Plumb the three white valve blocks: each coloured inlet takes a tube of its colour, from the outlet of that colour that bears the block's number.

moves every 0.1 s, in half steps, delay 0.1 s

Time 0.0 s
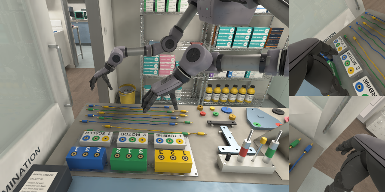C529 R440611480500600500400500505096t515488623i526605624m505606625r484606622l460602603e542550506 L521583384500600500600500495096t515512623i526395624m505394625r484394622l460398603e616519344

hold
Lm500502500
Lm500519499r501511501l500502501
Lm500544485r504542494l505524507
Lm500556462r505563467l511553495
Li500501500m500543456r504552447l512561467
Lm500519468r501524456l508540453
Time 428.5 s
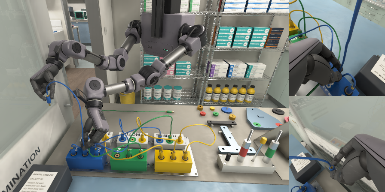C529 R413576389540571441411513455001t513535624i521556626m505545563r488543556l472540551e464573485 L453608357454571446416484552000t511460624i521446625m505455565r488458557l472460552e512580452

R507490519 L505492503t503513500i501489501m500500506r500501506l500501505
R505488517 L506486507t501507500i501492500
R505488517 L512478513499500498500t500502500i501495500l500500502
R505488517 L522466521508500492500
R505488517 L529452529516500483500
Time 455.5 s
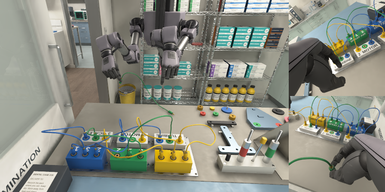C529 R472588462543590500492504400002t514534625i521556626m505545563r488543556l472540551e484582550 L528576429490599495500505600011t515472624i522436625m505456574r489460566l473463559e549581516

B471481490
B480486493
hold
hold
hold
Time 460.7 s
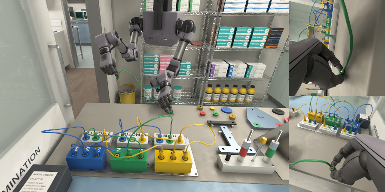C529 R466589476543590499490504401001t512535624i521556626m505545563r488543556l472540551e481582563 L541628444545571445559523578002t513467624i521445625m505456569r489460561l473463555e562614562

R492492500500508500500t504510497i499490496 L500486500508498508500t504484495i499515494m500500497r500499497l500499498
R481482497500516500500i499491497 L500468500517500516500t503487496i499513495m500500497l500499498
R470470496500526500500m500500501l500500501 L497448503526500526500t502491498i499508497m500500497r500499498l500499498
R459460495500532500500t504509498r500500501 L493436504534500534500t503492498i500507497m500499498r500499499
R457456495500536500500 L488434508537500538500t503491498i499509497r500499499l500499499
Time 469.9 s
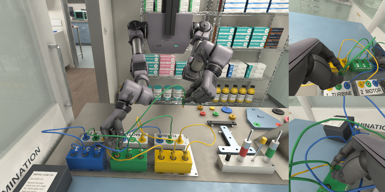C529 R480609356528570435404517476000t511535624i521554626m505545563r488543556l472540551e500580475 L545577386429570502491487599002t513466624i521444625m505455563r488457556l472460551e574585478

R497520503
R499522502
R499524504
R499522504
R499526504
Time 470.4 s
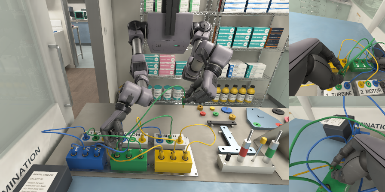C529 R480610356529570435404517476000t511535624i521554626m505545563r488543556l472540551e500580475 L545577386429570502491487599002t513466624i521444625m505455563r488457556l472460551e574585478

R498526507
R498526507 L501502502
hold
hold
Lt504492498i499509497
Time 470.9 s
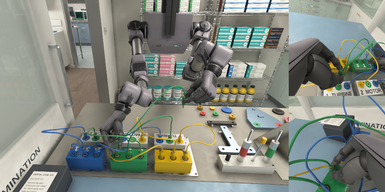C529 R480611356529570434404516476000t512534625i521554626m505545563r488543556l472540551e499580475 L545577386429570502491487599002t513466624i521444625m505455563r488457556l472460551e574585478

R501520504t505526490i498476488l500500501
R501512502t504515495i499488494m500499504r500499504l500499503
R501502502t503501499i500503499m500500507r500497507l500499506
R502492499501500502500t503495500i501510500m500499510r500499506l501498508
R503482497t503494500i501510500m500499508r500499506
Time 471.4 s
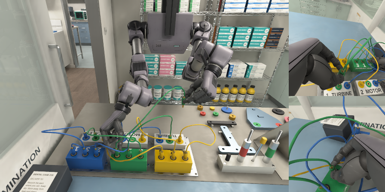C529 R480610356529571435404517476002t513534624i521557626m505544568r489540561l473539555e499580475 L545577386429570502491487599002t514466624i521444626m505455563r488457556l472460551e574585478

R503472497499500502500t502494500i501508500r500500504
R501476498499500502500t500497500i500503500
R502488499i500499500
Rt500501500r500500501
Rt500501500i500499500
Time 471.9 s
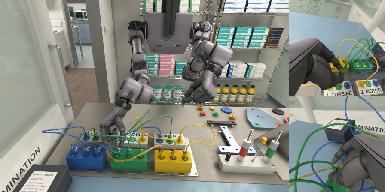C529 R481606356527570435404515476011t515528624i522565626m505543574r489540566l473538560e500579474 L545577386429570502491487599002t514466624i521444626m505455563r488457556l472460551e574585478

hold
Rt500503500i500497500 Lt501491497
Rt500504500i500495500
Rt500504500
Rt500504500i500495500
Rt500504500i500495500
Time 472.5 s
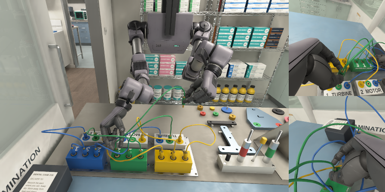C529 R481606356528570435404515476005t515532624i522560626m505543574r489540566l473538560e500579474 L545577386429570502491487599002t513466624i521444626m505455563r488457556l472460551e574585478

Rt500504500i500495500
Rt500504500i500494500
Rt500504500i500494500
Rt500504500i500494499
Rt500505498i499493497
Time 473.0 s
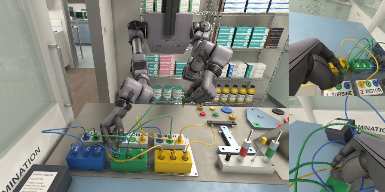C529 R481606356528570434404515476000t515537625i521554626m505543574r489540566l473538560e500579474 L545577386429570502491487599002t513466624i521444626m505455563r488457556l472460551e574585478

Rt501515494i499484493m500500497r500500497l500500498
R500502500t501518493i498481492
Rt502518494m500500497r500500497l500500497
Ri499482492m500500497r500500497
R501506502t503522492i499480490m500500497r500500497l500500498
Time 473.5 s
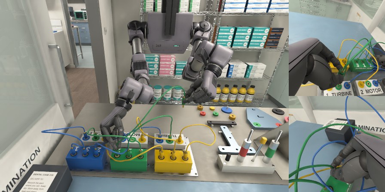C529 R481606356528570434404515476000t515538624i521550625m505543571r489540563l473538557e500579474 L545577386429570502491487599002t513466624i521444626m505455563r488457556l472460551e574585478

R501508502t503525489i498476487m500500497l500500498
R501512502t504528487i498473485m500500497r500500497l500500498
R499516504t504531485i497470482m500500497l500500498 Lt503492498i499510496
R500522506t505534483i498467480m500500497r500501497l500501498
R500528506t505534482i498467479m500500497l500501498
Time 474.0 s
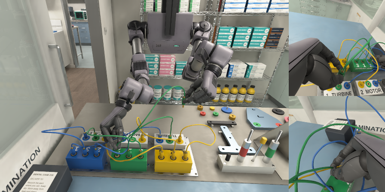C529 R481606356528570434404515476000t515539624i521549625m505543567r489540559l473538554e500579474 L545577386429570502491487599002t513466624i521444626m505455563r488457556l472460551e574585478

R500532508m500501498r500501498l500501498
R501538512t505535482m500501498r500501498l500501498
R502542514r500501499
R502546514m500501499r500501499l500501499
R502552516
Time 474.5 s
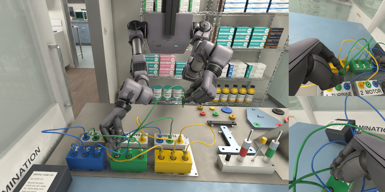C529 R480606355528569433404514475000t515539624i521548625m505544563r488542556l472539551e500581475 L545577385429570502491487599002t513466624i521445625m505455563r488457556l472460551e574585478

R503558518i497467479
R503560520
hold
hold
R503538512
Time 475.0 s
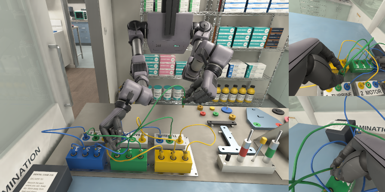C529 R480607355528567431404514475000t515539624i520548625m505545563r488543556l472540551e500582476 L545576385429570502491487599002t513466624i521445625m505455563r488457556l472460551e574585478

R502520506t503527488i498477486m500499502r500500502l500500501
R501508502t501508496i500497497m500499506r500498506l500499504
R500502500t500492500i501516502m500499510r500497507l500499506
R499500498t500488501i501517501m500499509r500499506l500500506
Rt501487501i502517500m500500506r500499505l500499505
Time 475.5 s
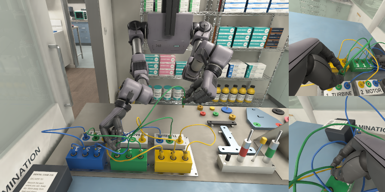C529 R480606355528570434404515476000t514539623i521551625m505544568r489541561l473539554e500579474 L545577386429570502491487599002t513466624i521445625m505455563r488457556l472460551e574585478

Rt501493501i501507500r500500504
Rt500498500i500501500
Rt500501500
Ri500498500
R500502500
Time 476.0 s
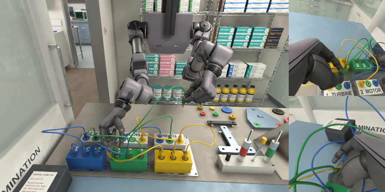C529 R480606355528570435404515476011t515528624i522565626m505544574r489540566l473538559e500578473 L545577386429570502491487599002t513466624i521445625m505455563r488457556l472460551e574585478

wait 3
R501504502
R501508504
R501512504
R501512504
R501514504
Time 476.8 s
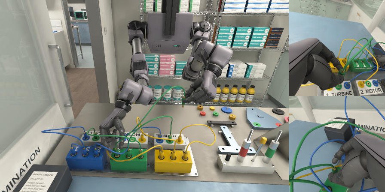C529 R480608356528570435404515476011t515528624i522564626m505544574r489540566l473538559e500579474 L545577386429570502491487599002t513467624i521445625m505455563r488457556l472460551e574585478

R502514506
R501510504 Lt501492498
R501506502
R500504500
hold
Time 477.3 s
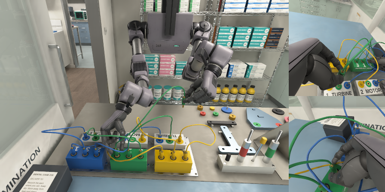C529 R480610357528570435404515476011t515528624i522564626m505544574r489540566l473538559e500580475 L545577386429570502491487599002t513467624i521445625m505455563r488457556l472460551e574585478

hold
hold
R498490501t500501500
R498482499
R497478497
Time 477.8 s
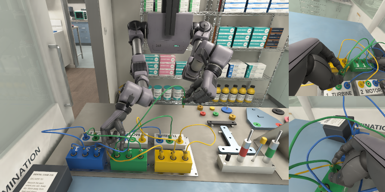C529 R480610357528570435404515476011t515529624i522564626m505544574r489540566l473538559e500580475 L545577386429570502491487599002t512467624i521445625m505455563r488457556l472460551e574585478

R497480497
R498488499
Lt503491498
R500500500
hold
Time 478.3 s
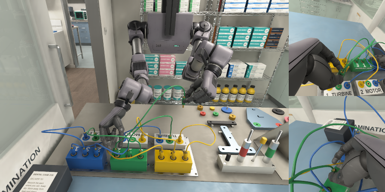C529 R480606356528570435404515476010t515529624i522564626m505544574r489540566l473538559e500579474 L545577386429570502491487599002t512467624i521445625m505455563r488457556l472460551e574585478

Rt500501500i500499500
Rt500505500i500495500
hold
R500502500t500505500i500495500
Rt500505500i500494500
Rt500505500
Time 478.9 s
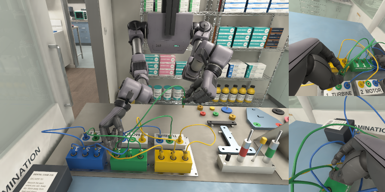C529 R480606356528570435404515476003t515534625i522560626m505544574r489540566l473538559e500579474 L545577386429570502491487599002t513467624i521445625m505455563r488457556l472460551e574585478

Rt499505500i499494500
Ri499494500
Rt500504499i499495499
Rt502520493i498481492m500500498r500500498l500500498
Rt504532485i497469483m500500497r500500497
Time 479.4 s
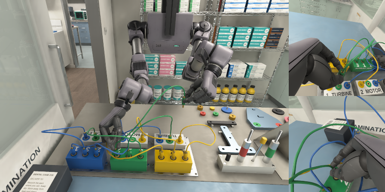C529 R480606356528570434404515476000t515537625i521554626m505544574r489540566l473538559e500579474 L545577386429570502491487599002t513467624i521445625m505455563r488457556l472460551e574585478

R500504500t505537481i497465478m500500497l500500497
R500508500t505532485i497470482m500500497r500500497
R499514502t506522490i498479488m500500497r500500497l500500498
R499520504t507522490i498478487m500500497l500500498
R500526506t508523489i498476486m500500497r500500497l500500498
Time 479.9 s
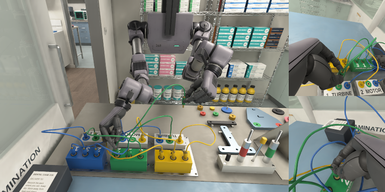C529 R480606356528570434404515476000t510546622i520548624m505544570r489540563l473538556e500579474 L546577386429570502491487599002t513467624i521445625m505455563r488457556l472460551e574585478

R500532508
R500538508t508525487i498475484m500500497r500501497l500501498
R501544510t508526486i498474483m500500497
R503548510t508527486i498473483l500501498
R503554512t508528485i498472482m500501498r500501499
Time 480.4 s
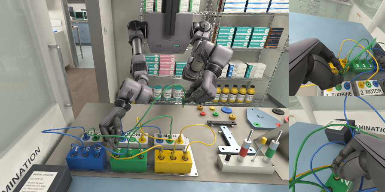C529 R480606356528569433404515475000t511545622i520548624m505544565r488541558l473539553e500581475 L545577386429570502491487599002t513467624i521445625m505455563r488457556l472460551e574585478

R504560514t509529485i498471481r500501499l500501499
R502562516507502502500t509530484i498470481m500501499l500501499
R501556512
Rr500501499 Lt504491498
hold
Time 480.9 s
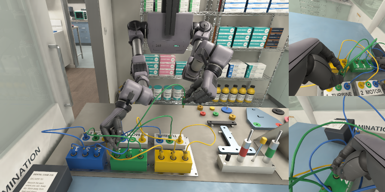C529 R480607356527568432404514476000t510545623i520546624m505545563r488542557l472540551e500582476 L545577385429570502491487599002t513467624i521445625m505455563r488457556l472460551e574585478

R501556512
hold
R501550512t509527487i498475485m500500499
R501540510t508524489i498478487
R500530506t508522491i499481489
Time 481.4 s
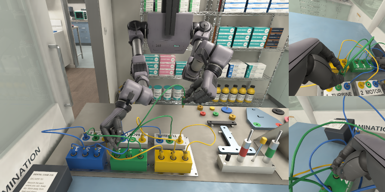C529 R480607356527568432404514475000t510545623i520546624m505545563r488543556l472540551e500582476 L545577385429570502491487599002t514467625i521445625m505455563r488457556l472460551e574585478

R501520504t508521492
R501512502t508520493i499482491
R500502500t507519493i498483491
R500498500t507518493
R499498498t507518493
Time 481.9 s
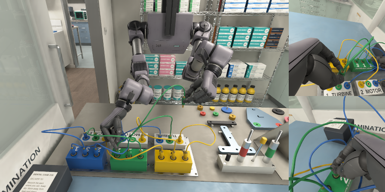C529 R480607357527570434404515476000t510546623i520546624m505545562r488543556l472540551e500580475 L545577386429570502491487599002t514467625i521445625m505455563r488457556l472460551e574585478

hold
Rt507517494
Ri499483491
Rt507513495i499486493m500500501r500500501 L499498496t502490497i500508497
R498502499t506499499i500499499m500501504r500498504l500499504 L500494492500498500500
Rt504486501i501513501m500498509r500500506l501498506 L498486486500496500500
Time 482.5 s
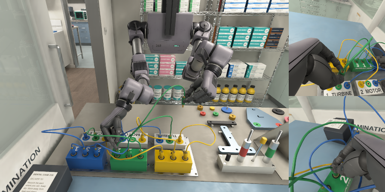C529 R480607357527571435404515476000t510547623i520547625m505545563r488543556l472540551e500579475 L545577386429570502491487599002t514467624i521445625m505455563r488457556l472460551e574585478

Rt504482501i502517501m500498509r500498508l500499505 L499482482500494500500
Rt505481501i502520501m500499507r500498507l500499505 L499478480500492500500
R498496501t504486500i501514500m500500504r500498504 L499478480500492500500
R498490507t501496500i500504500 L496478478500492500500
R495484514t500501500i500498500 L498478478500492500500
